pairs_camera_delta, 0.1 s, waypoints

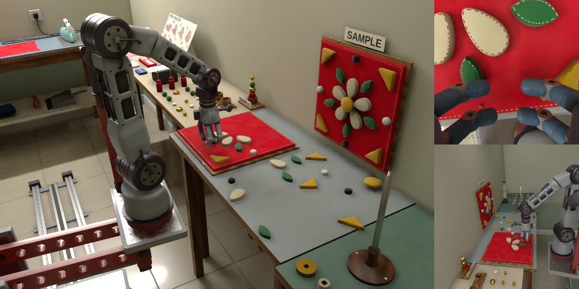R -24 -8 1436, 5 87 50, 34 45 -83, 33, tips 18 -25 131, 18 24 131, -18 19 129, -18 -19 129. Base. Camera 756, -5 -87 -50

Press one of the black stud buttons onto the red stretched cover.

position x=+16 y=+26 z=-48 rotation rx=+0.3 ry=+5.6 rz=+3.2 grip=+1 thumb thumb_x=+1 thumb_y=+0 thumb_z=+0 index index_x=+0 index_y=+2 index_z=+1 middle middle_x=+0 middle_y=+5 middle_z=+0 ring ring_x=+0 ring_y=-5 ring_z=+1 | base forward=+0 left=+0 turn_left=+0.0
